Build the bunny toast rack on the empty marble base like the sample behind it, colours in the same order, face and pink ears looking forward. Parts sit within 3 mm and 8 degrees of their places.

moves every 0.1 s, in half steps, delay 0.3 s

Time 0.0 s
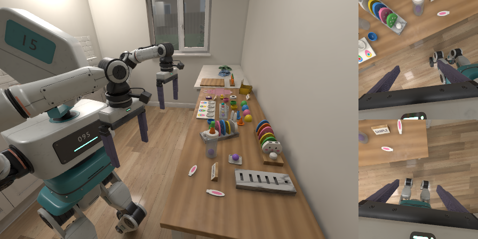C529 R459592358500600500453500412128e403538310 L486592457500600500453500412128e428541501

hold
R500496500 L500496500
R500486500e500486500 L500486500e500486500
R500472500e500470500 L500472500e500470500
R500462500e500460500 L500462500e500460500
R500452500e501458502 L500452500e499458498
R500450500e499458503 L500450500e501458497
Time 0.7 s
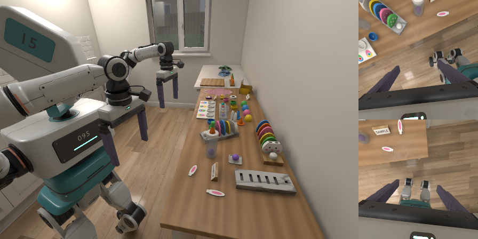C529 R459588358500600500453500412128e403535310 L486587457500600500453500412128e428538501

R500456500e501460502 L500456500e499460498
R500462500e500462500 L500462500e500460500
R500462500e500460500 L500462500e500460500
R500462500e500460500 L500462500e501460502
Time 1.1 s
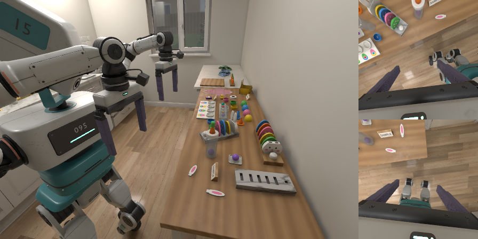C529 R459578358500600500453500412128e403526310 L486578457500600500453500412128e427529501

R500458500e500460500 L500460500e500460500
R500460500e500460500 L500460500e500460500
R500462500e499460498 L500462500e500460500
R500462500e499460498 L500462500e501460502
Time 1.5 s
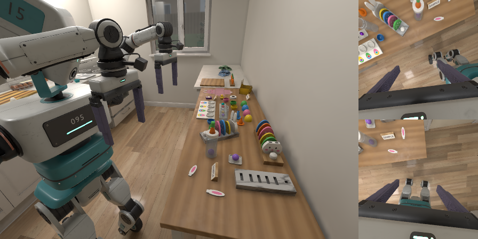C529 R459569358500600500453500412128e403517310 L486569457500600500453500412128e427520501

R500462500e499460498 L500462500e501460502
R500468500e501460497 L500466500e501462502
R500478500e500470496 L500478500e500470504
Re501486497
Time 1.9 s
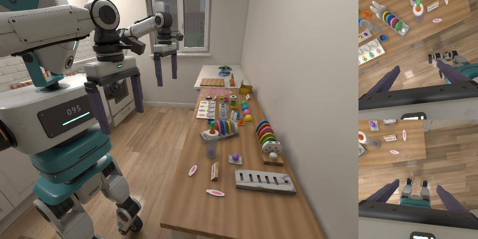C529 R459560358500600500453500412128e403508310 L486560457500600500453500412128e427511501

L500498500
hold
hold
hold
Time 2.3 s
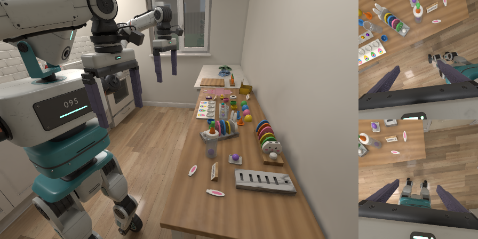C529 R459558358500600500453500412128e403504310 L486558457500600500453500412128e428507502

B499500501
B494500509
B484500523
B473499539
L494498507 B465498553
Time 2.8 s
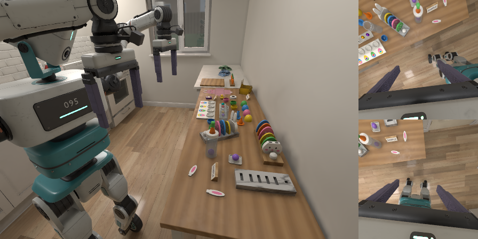C529 R459558359500600500453500412128e403504311 L485557457500600500453500412128e426507502

B459498562
B456498566
R501500502 L498500501 B456497565
B459497560
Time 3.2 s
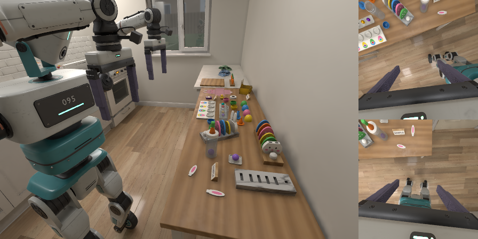C529 R452558376500600500465500406128e403504322 L465557477500600500465500406128e396507515

B465498551
R503500497 B474499539
R503500497 L506500498 B485500523
B497500509
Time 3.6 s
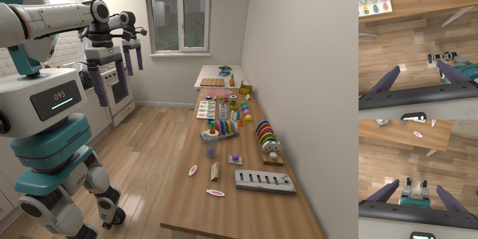C529 R437558399500600500484500401128e400504336 L429557501501600500484500401128e356507524

R505502496 L507500497 B507500506
B516500513
B525500523
R502500504 B534501532
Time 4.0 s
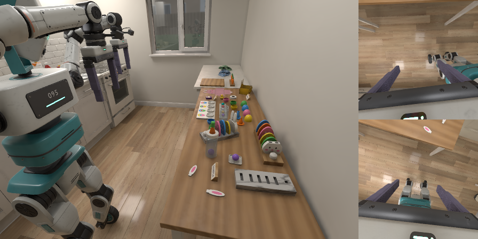C529 R432557405500600500490500400128e401504339 L418557506501600500490500400128e348507525

L501502502 B541502539
B548502546
B554502552
B560503557
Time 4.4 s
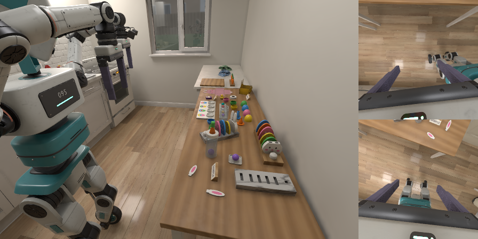C529 R445557412500600500498500400128e421504344 L423557511501600500498500400128e352507524

B563504560
L501500502 B565504562
R499500503 B567504564
B567504564
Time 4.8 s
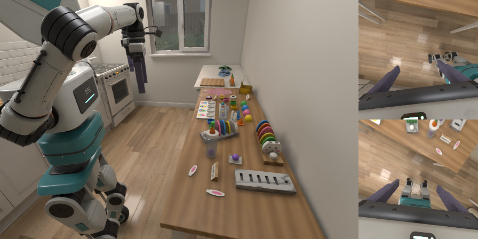C529 R468558428500600500515500401128e458504359 L430557523501600500515500401128e358507524

B565504562
B562504559
B557503555
B552502550
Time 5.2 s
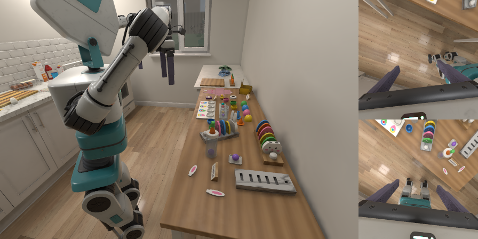C529 R492558454500600500534500406128e495504383 L436557539500600500534500406128e365507526

B546502544
B539502537
B531501529
B522500521
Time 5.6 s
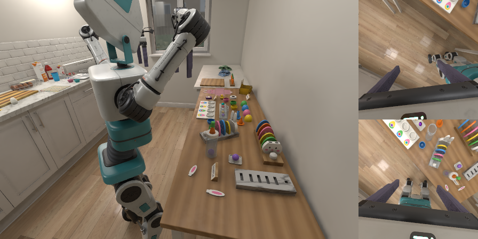C529 R508558478500600500549500413128e521504408 L438557553500600500549500413128e370507528

L499498498 B512500512
R500498496 L501498497
hold
hold
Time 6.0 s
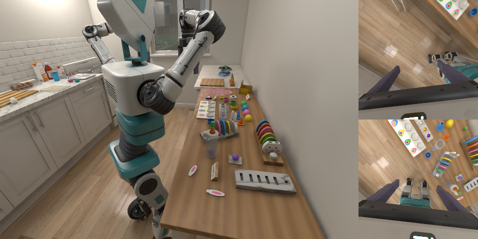C529 R514558492500600500556500417128e531504420 L439557560500600500557500418128e372507529

hold
R501502502
hold
hold
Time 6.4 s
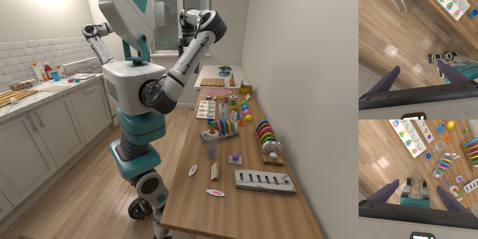C529 R514557491500600500557500418128e531504419 L438557560500600500557500418128e372507529

R517510484500504500460
R539520468500510500460
R558530453500514500460
R569536442500516500500e538516436
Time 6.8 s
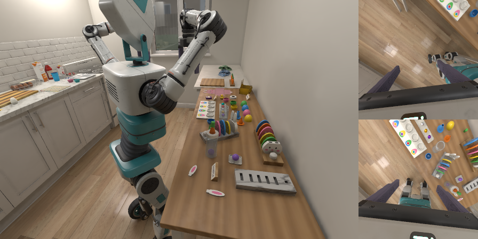C529 R514558491500600500556500417128e533504418 L438557560500600500557500418128e372507529

R572538439500518500460e536518431
R574538438500518500460e534522431
R574540438498518501460e531526435
R574538438497518499473e525528437
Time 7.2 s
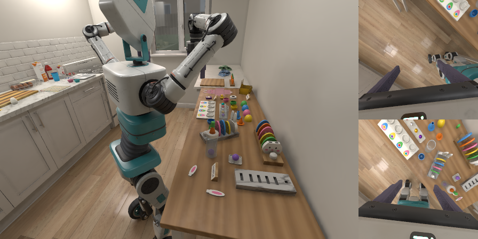C529 R528565480500600501547501412085e541508404 L439557560500600500557500418128e372507529

R574538438499518498500e522528439
R574540438500518500500e517530438
R574540438500518500500e514532442
R574538438497518499500e512532447
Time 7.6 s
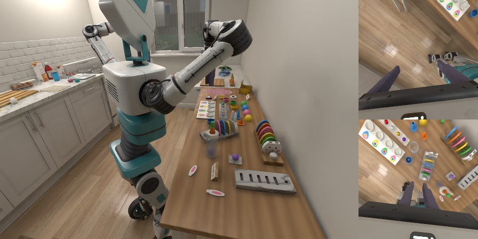C529 R547575465500600500532500405030e547514390 L439557560500600500557500418128e372507529

R574538438497518499500e509530450
R574538438500518500500e506532452
R574538440500518500500e505532455
R574538438499518498500e503530462
